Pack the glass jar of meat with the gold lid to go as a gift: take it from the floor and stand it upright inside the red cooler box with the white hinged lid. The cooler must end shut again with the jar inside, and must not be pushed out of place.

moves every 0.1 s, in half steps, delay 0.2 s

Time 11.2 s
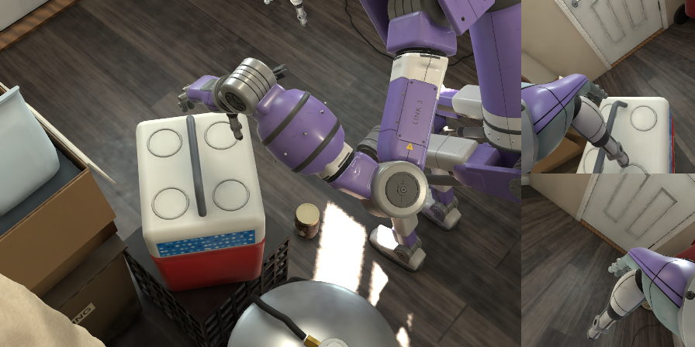C559 R514780536500600500427500568096t515488623i521606624m504606625r487607622e581703571 L477743427498600500573501432096t515512623i521394624m504394625r487393622e554724376

L497532489492498539500
L498540487493498550500
L500544485494498555500
L504542487495500557500
L508532488495502557500
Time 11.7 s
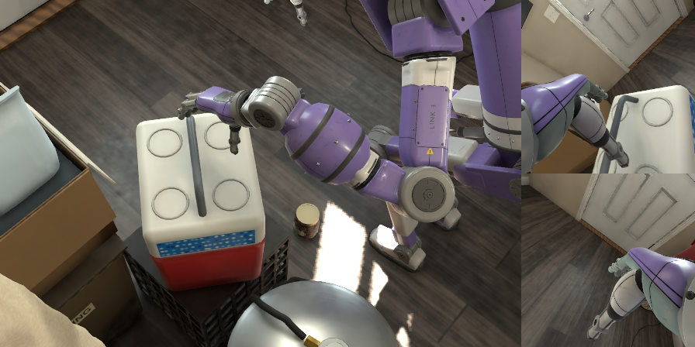C559 R514780536500600500427500568096t515488623i521606624m504606625r487607622e581703571 L475752424464593494570523433096t515512623i521394624m504394625r487393622e573735381

L512526489491506558500
L514520489487506557500
L513516491483508557500
L512514489479506554500
L514516488477504549500e489412434
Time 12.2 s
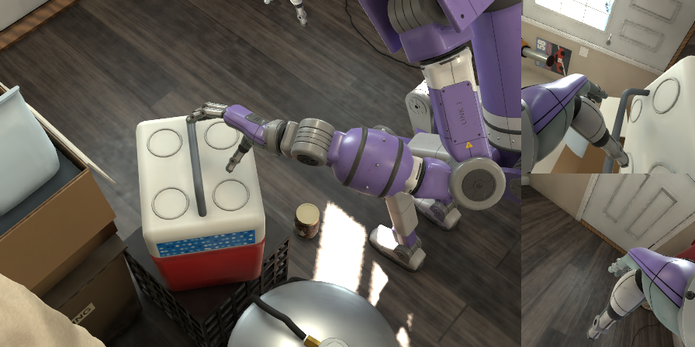C559 R514779536500600500427500568096t515488623i521606624m504606625r487607622e581703571 L476757421427567490552546428096t515512623i521394624m504394625r487393622e593738390

L513514491479504542500
L511508499482506532500
L506506500487504521500
L502504501
L499502502499500504500
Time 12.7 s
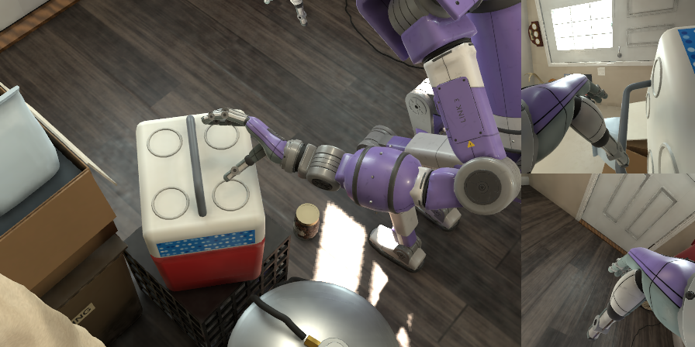C559 R514780536500600500427500568096t515488623i521606624m504606625r487607622e581703571 L479759419407533485530547417096t515512623i521394624m504394625r487393622e593722378

hold
hold
L489502497
L472508496
L454514494
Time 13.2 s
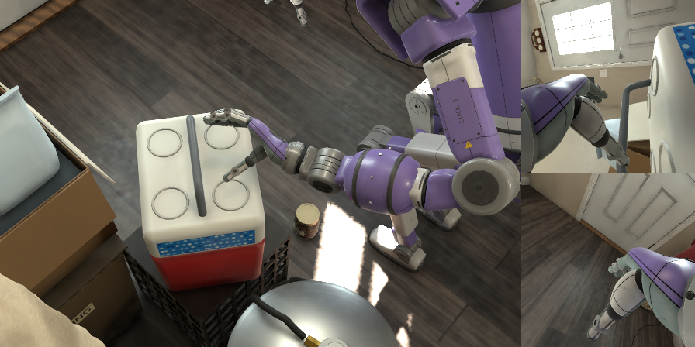C559 R514779536500600500427500568096t515488623i521606624m504606625r487607622e581703571 L478759419406531485529547417096t515512623i521394624m504394625r487393622e592723378

L444518493498500499500
L444518493496500499500
L451514496492502498500
L464506502484504497500
L476496511476506495500
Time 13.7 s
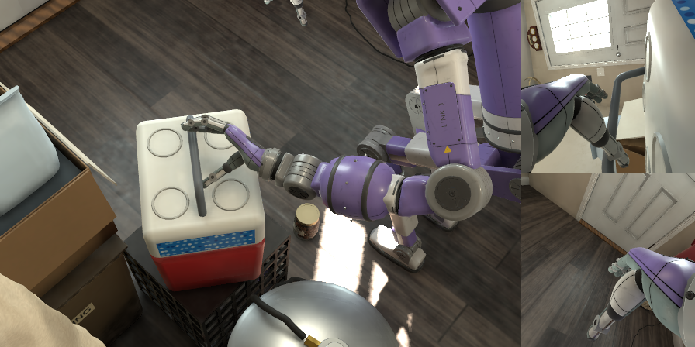C559 R514779536500600500427500568096t515488623i521606624m504606625r487607622e581703571 L465763418406531485528545415096t515512623i521394624m504394625r487393622e580728378

L486484527470506495500
L490474541464504493500
L490464553462504495500
L492460562460504494500t494495501
L490462568460502494500t493494502
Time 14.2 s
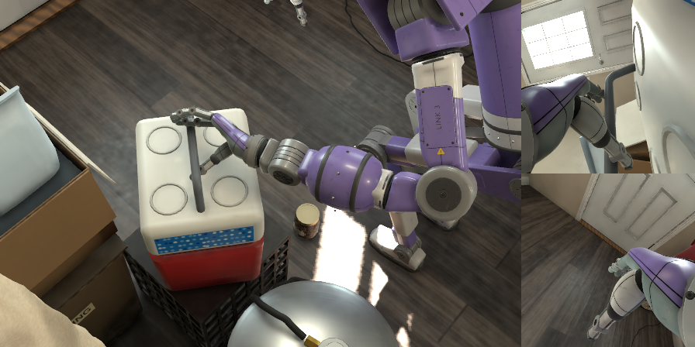C559 R514779536500600500427500568096t515488623i521606624m504606625r487607622e580703571 L461760425407531480526519406096t520516622i521394624m504394625r487393622e580737384

L489466570460500494500t492494502e465578581
L489470572461500492500t492494502e449560570
L488474574461502492500t492493502e436546560
L488480576461502492500t492492502
L486486579460502494500t491493501i502501500
